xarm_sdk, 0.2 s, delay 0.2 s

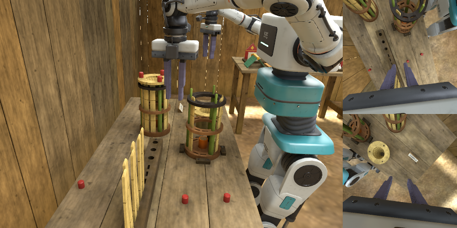R 321 -429 349, 0 0 -100, 51 -86 0, 54. L 462 234 347, -1 -1 -100, -98 18 1, 28. Base. Camera 419 957 608, 7 -91 -41, -100 -8 2
right.set_servo_cartesian([321.0, -429.2, 348.6, 179.8, 0.0, 30.8])
right.set_gripper_position(355)
left.set_servo_cartesian([462.4, 234.4, 346.7, 179.6, -0.7, -100.6])
left.set_gripper_position(186)
base.move(0.0, 0.0, 0.0)

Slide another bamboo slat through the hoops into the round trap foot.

right.set_servo_cartesian([321.0, -429.5, 348.5, 179.8, 0.0, 30.8])
left.set_servo_cartesian([527.6, 307.0, 338.1, 179.8, -0.2, -93.7])
